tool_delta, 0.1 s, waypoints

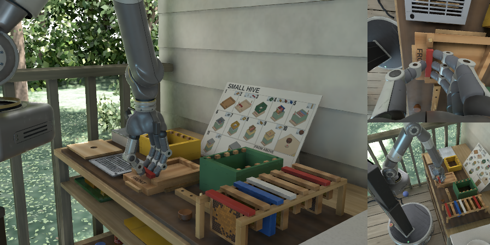R -108 376 1044, -1 100 8, 79 -4 61, 11, tips 0 -18 175, 30 17 178, 0 16 178, -30 16 178. Base. Camera 445, 0 23 97, 100 0 0

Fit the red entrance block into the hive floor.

R500500503501500500489t500513494i500493498m500492497r500493497 B500500500
